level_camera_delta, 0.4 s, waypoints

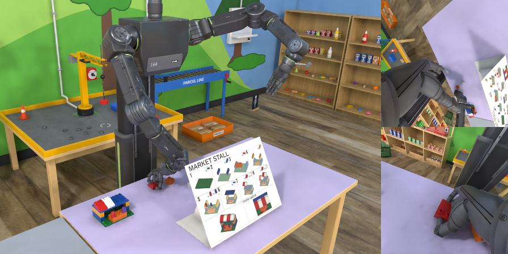R -142 864 1405, -31 91 -29, -63 4 78, 28, tips 13 13 91, 13 68 91, 5 38 53, -8 34 48, -17 31 48. L 379 424 1523, -57 60 -56, -1 -69 -73, 81, tips 13 10 103, 18 -89 104, 3 -90 105, -11 -90 102, -24 -88 86. Base. Camera 865, 1 37 93, 100 -3 0

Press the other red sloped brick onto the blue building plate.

R494393490500517500485t500509498i501493499m500500501r500500500l501500500 L500500500500500500500i500500500m500500500
